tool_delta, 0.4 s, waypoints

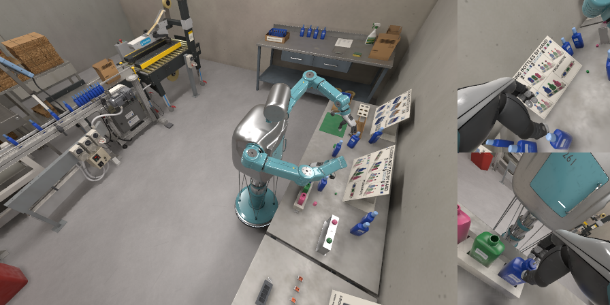R 500 1161 726, 0 100 0, -81 0 58, 22, tips 15 26 125, 21 64 126, 4 62 126. L 743 999 961, 0 100 0, -68 0 73, 48, tips 15 -15 124, 21 -78 125, 4 -78 125. Base. Camera 1308, -6 77 63, 100 7 0

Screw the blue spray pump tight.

R500500500500500535482t501519496i499490497m500494498 L500500500500500500501t500500500i500500500 B500500500
